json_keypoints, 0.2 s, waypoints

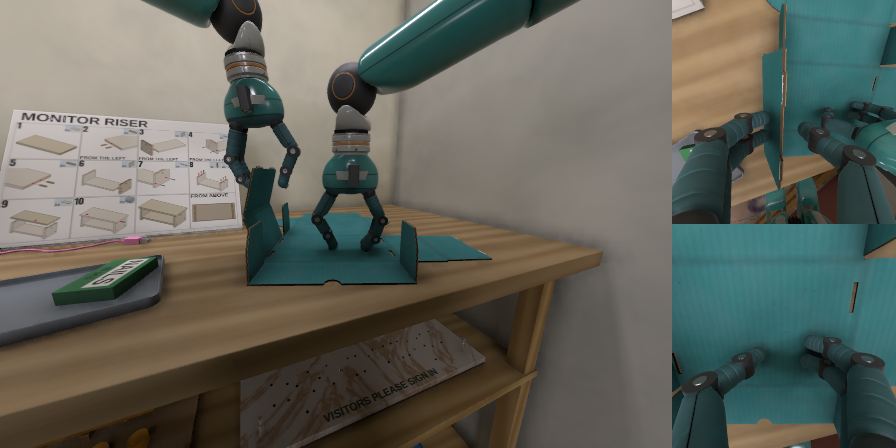R 563 -46 18, 5 0 -100, 2 -100 0, 40, tips 0 -29 143, 12 29 145, -12 26 144. L 579 92 123, 4 -12 -99, -4 -99 12, 30, tips 0 24 145, 12 -23 147, -12 -23 146. Base. Head -3 13. Camera 187 -5 137, 97 -5 -23, -5 -100 0
{"right": {"points": [556.7, -45.4, 137.6, 562.7, -15.9, 17.7, 563.8, -75.5, 17.9], "thumb": [0.0, -29.0, 143.4], "index": [11.5, 29.5, 145.3], "middle": [-11.5, 25.9, 144.1]}, "left": {"points": [573.4, 105.9, 242.1, 577.6, 66.8, 126.0, 579.7, 116.4, 120.1], "thumb": [0.0, 24.1, 145.4], "index": [11.5, -22.9, 146.8], "middle": [-11.5, -23.0, 146.3]}, "base": [0.0, 0.0, 0.000], "head": [-0.047, 0.229]}

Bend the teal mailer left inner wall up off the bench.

{"right": {"points": [556.7, -46.8, 126.6, 561.9, -14.0, 6.5, 563.2, -81.7, 7.1], "thumb": [0.0, -32.9, 144.8], "index": [11.5, 31.4, 146.4], "middle": [-11.5, 31.0, 146.7]}, "left": {"points": [575.9, 133.4, 241.2, 579.7, 87.4, 127.8, 581.7, 135.6, 118.9], "thumb": [0.0, 24.3, 145.4], "index": [11.5, -22.5, 146.3], "middle": [-11.5, -22.0, 146.3]}, "base": [0.0, -0.1, 0.000]}
